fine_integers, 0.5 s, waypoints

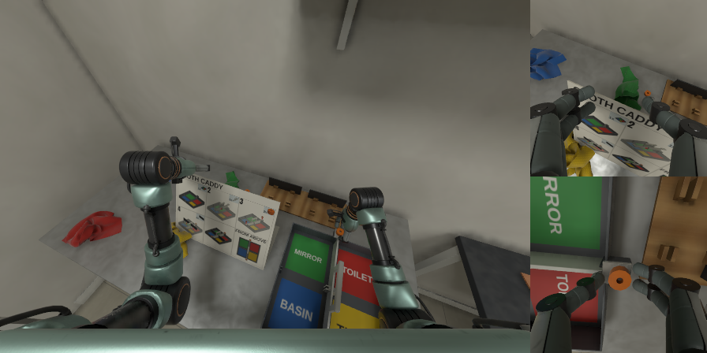R 432 -301 878, 0 0 -100, 98 -21 0, 35, tips 0 -26 146, 12 26 147, -12 25 146. L 545 238 1127, 69 0 -72, 0 -100 0, 59, tips 0 39 146, 12 -38 147, -12 -38 147. Base. Head 0 49. Camera 131 0 1555, 66 0 -75, 0 -100 0
43182,-30122,87829,24473,19684,61,3483,0,-2643,14553,1152,2558,14651,-1151,2542,14619,54496,23822,112668,-29146,26,-11720,5944,0,3869,14580,1151,-3786,14668,-1151,-3785,14667,0,0,0,2,8487

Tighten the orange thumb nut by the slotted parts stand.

43144,-30360,87738,11269,29287,20,3496,0,-2654,14550,1152,2617,14645,-1152,2505,14611,54492,23791,112677,-29140,33,-11710,6006,0,3825,14584,1152,-3821,14671,-1151,-3821,14671,7,-1,-1,-4,8491
